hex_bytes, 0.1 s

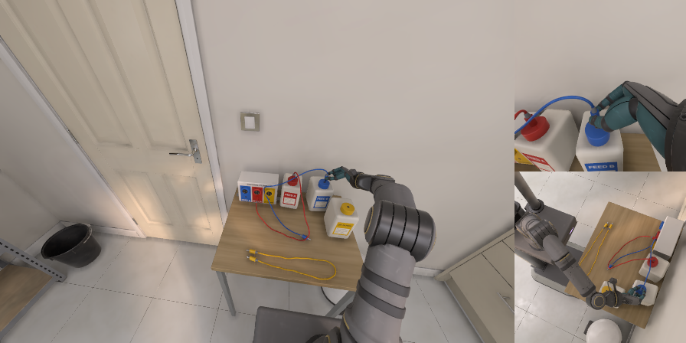R 312 491 581, -73 60 33, 38 -5 92, 3, tips 13 29 104, 13 51 106, 6 38 53. Base. Camera 699, 0 62 78, 100 0 0

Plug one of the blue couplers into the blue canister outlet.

8077FB80A800800800FFF800800800800800800800800800800800800
